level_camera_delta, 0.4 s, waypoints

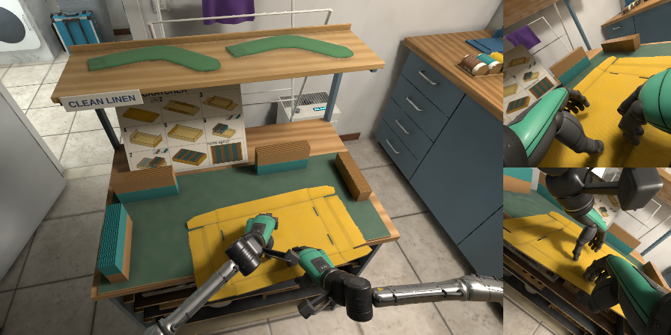R 123 749 301, -20 97 14, -34 -20 92, 30, tips 18 29 123, 21 74 126, 4 74 125, -12 75 122, -28 77 109. L 61 742 397, 22 96 17, -18 21 -96, 70, tips 17 1 124, 21 -84 125, 4 -84 125, -12 -84 121, -28 -87 109. Base. Camera 1643, 0 74 67, 100 -1 0

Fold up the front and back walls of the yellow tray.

R500501500500500500509t497491501r500500500l500501500 L499498502500500500491t498490500i500500500m500500500r500500500 B500500500
